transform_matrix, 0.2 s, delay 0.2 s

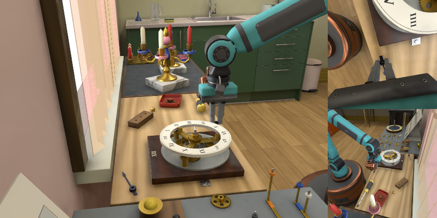R 596 89 34, 0 0 -100, 94 35 0, 14. Camera 548 897 417, 24 -89 -39, -97 -25 -3
matrix: -0.354 0.935 -0.002 0.596 0.935 0.354 -0.001 0.089 0.000 -0.002 -1.000 0.034; gripper: 0.014

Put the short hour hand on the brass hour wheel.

matrix: -0.354 0.935 -0.002 0.600 0.935 0.354 -0.001 0.109 0.000 -0.002 -1.000 0.101; gripper: 0.000
